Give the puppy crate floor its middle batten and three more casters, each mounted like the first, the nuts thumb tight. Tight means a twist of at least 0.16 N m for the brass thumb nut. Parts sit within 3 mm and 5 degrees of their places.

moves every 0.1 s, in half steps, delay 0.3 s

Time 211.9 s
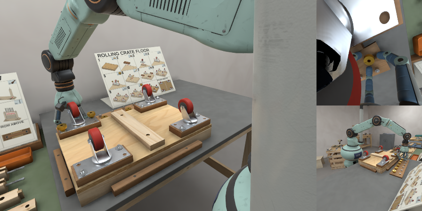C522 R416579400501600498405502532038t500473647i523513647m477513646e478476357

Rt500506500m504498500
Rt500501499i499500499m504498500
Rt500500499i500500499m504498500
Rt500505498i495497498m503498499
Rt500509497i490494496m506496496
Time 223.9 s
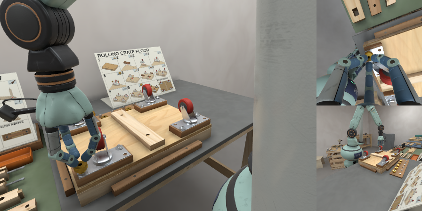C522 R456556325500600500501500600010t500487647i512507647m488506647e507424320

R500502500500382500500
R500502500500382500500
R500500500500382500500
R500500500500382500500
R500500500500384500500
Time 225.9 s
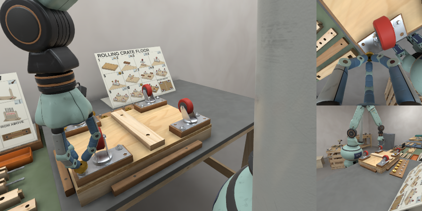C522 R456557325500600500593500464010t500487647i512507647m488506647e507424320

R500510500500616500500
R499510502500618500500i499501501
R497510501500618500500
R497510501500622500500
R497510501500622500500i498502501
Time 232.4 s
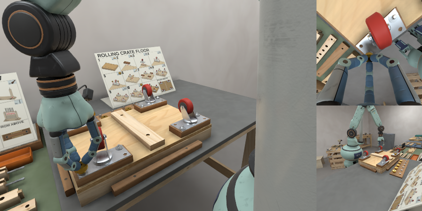C522 R456558324500600500566500425009t500487647i511505646m489507646e506425321

R500510500500622500500i500503501m499500501
R499510502500620500500
R499510502500620500500
R500510500500620500500i500504502
R500510500498618499500
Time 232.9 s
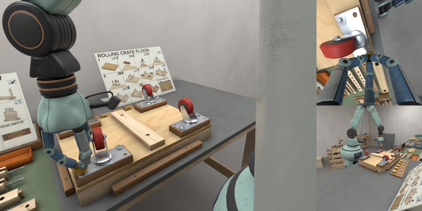C522 R456559324500600500461500408009t500487647i511505646m490506646e506425321

R500510500498618499500m498500502
R500510500501620498500i500505502
R500510500501622498500
R500510500498620499500
R500510500498620499500i500506502
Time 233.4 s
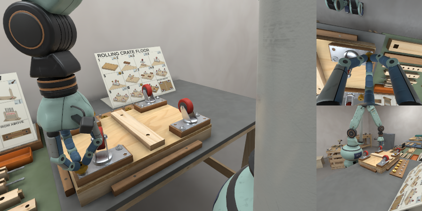C522 R456559324500600500400500495009t500487647i511505646m490506646e506425321

R500510500500620500500
R500510500500618500500m498501502
R500510500498618499500i501507502
R500510500498622499500
R500510500500620500500
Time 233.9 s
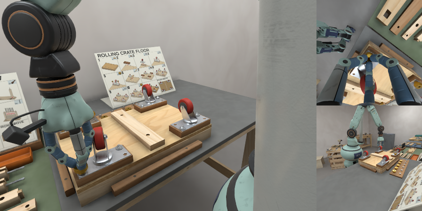C522 R456558325499600500451499587008t500487647i510506647m489506647e506425321

R498510499500620500500
R498510499498620499500
R500510500499622502500i503505501m497501501
R500512500500622500500
R500510500500612500500
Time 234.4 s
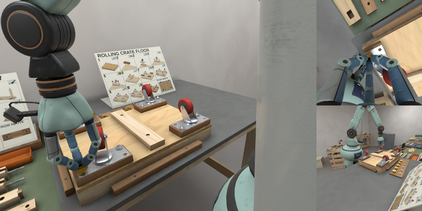C522 R456558324500600500558500582009t500487647i510507647m489507647e505425321

R500510500500572500500i503504502
Ri503503502m497500502
R500510500500506500500
Ri504503502
Ri504502502
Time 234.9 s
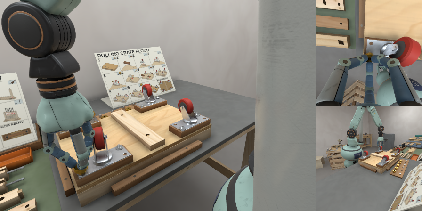C522 R456559324500600500598500520009t500487647i510508646m489507646e505425321

R500508500m496499502
R500502500i504502503
R500496500500494500500
R500492500500452500500i503501502
R500490500500408500500i502500501m500501500
R500494500500388500500i498498499m502500499
R500498500500382500500i498498498m503500499
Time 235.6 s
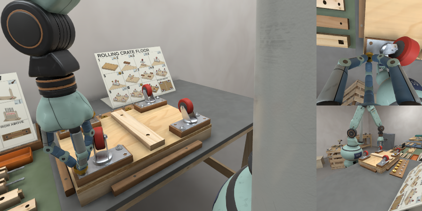C522 R456558324500600500594500534013t500487647i513509649m486506648e506425320

R500500500500382500500i497498498m502500499
R500500500500382500500
R500500500500382500500
R500500500500382500500
R500500500500382500500
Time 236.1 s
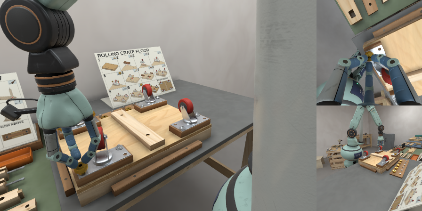C522 R456557324500600500512500599010t500487647i511507647m489506647e507424320

R500502500500382500500
R500502500500384500500
R500500500500382500500
R500500500500382500500
R500500500500384500500
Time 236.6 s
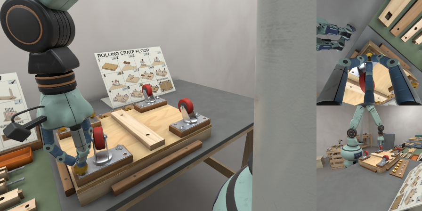C522 R456557324500600500416500554009t500487647i511507647m489506647e507424320

R499500502500382500500
R499500502500382500500
R500500500502382501500
R501500498502384501500
R500500500501384498500
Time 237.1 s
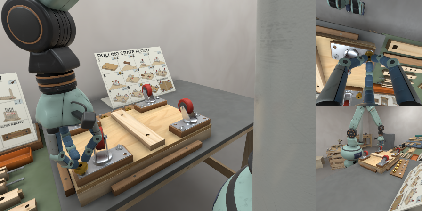C522 R456557325500600499410499457009t500487647i511507647m489506647e507424320

R500500500501382498500
R498500499500382500500
R500500500500384500500
R500500500500382500500
R500502500500382500500
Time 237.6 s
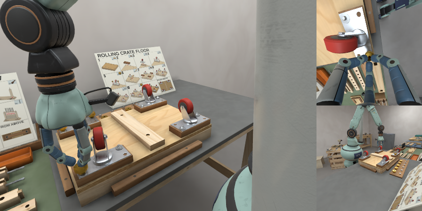C522 R456557324500600500510500400009t500487647i511507647m489506647e507424320

R500504500502382501500
R500508500499390502500
R500512500500434500500
R500516500500486500500
R501512498500546500500
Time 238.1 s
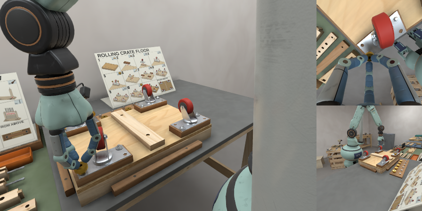C522 R456558324500600500593500464009t500487647i511507647m489506647e506425321

R500510500500594500500
R500510500500616500500i500501501
R500510500500622500500
R498510499500618500500m499501501
R498510499500620500500m499501502
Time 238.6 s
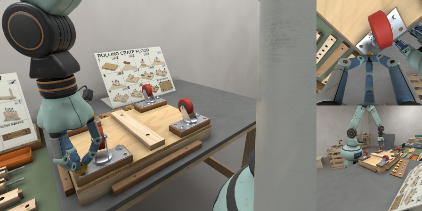C522 R456559325500600500574500432009t500487647i511505646m490506646e505425321

R500510500500622500500i500502502
R500510500500620500500
R500510500500618500500i499503502m498501502
R499510502498620499500
R499512502498622499500i500504502m498502502
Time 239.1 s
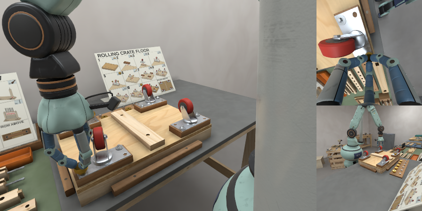C522 R456559324500600500461500408008t500487647i511505646m490506646e505425321

R500512500500620500500
R500512500500620500500i500505502m497502502
R500512500498620499500
R500512500498622499500m497503502
R500512500499620497500i501506502
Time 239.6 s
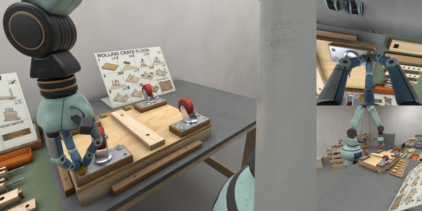C522 R456559324499600500400499495008t500487647i511505646m490505646e506425321

R500512500499620497500t500502500
R500512500500620500500t500501500
R500512500500620500500i501507502
R500512500498620499500
R499512502498622499500i502507502m497503502
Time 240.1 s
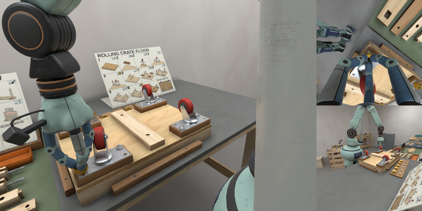C522 R456559324499600500452499588008t500487647i510505647m489506647e505425321

R499512502498620499500
R500512500500622500500
R502512501500620500500
R502512501500620500500i503506502
R502512501498612499500
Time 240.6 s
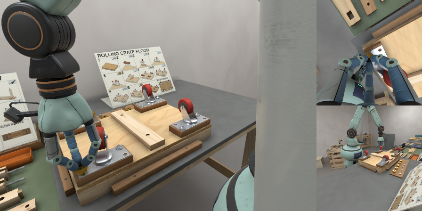C522 R456559324500600500559500581009t500488647i510506647m489507647e505425321

R502512501498570499500m498501502
R503512499500526500500i503506502m497501502
hold
Rm497501502
R502510501i503505502
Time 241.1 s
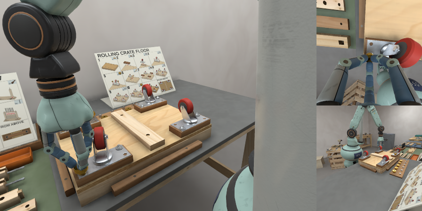C522 R456559325499600500598501519009t500488647i510507646m489507646e505425321

R502504501m496500502
R502496501500494500500
R503492499500452500500
R501490498500406500500i502501501m499500500
R498494499500388500500i499496499m502499499
R499498502500382500500i498495499
R500500500500382500500
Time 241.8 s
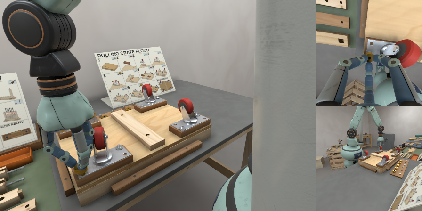C522 R456558325500600500594500534014t500488647i513511648m486507648e506425321

R500500500500384500500i498498499m502500499
R500500500500382500500
R500500500500382500500
R500500500500382500500
R500500500500384500500
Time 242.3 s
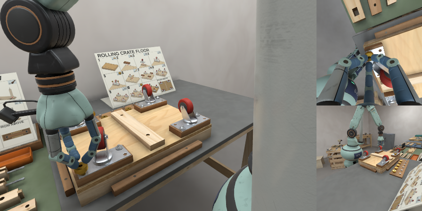C522 R456557324500600500512500599010t500488647i512507647m488506647e507424320

R500502500500384500500
R500502500500382500500
R500500500500384500500
R500500500500382500500
R500500500500382500500
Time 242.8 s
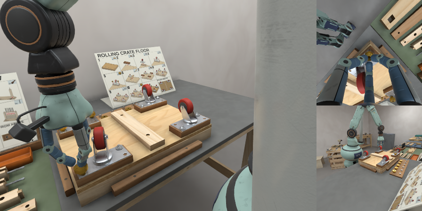C522 R456557324500600500410500544009t500488647i511506647m489507647e507424320

R500500500500384500500
R500500500500384500500
R500500500500382500500
R500500500500384500500
R500500500500382500500
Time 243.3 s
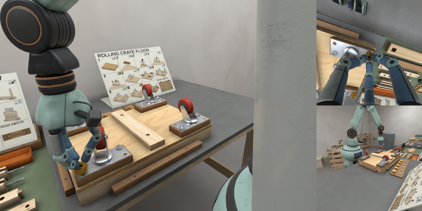C522 R456557324500600500415500447009t500488647i511507647m489507647e507424320

R500500500500382500500
R500500500501382503500
R500500500501382503500
R500500500500384500500
R500504500500382500500
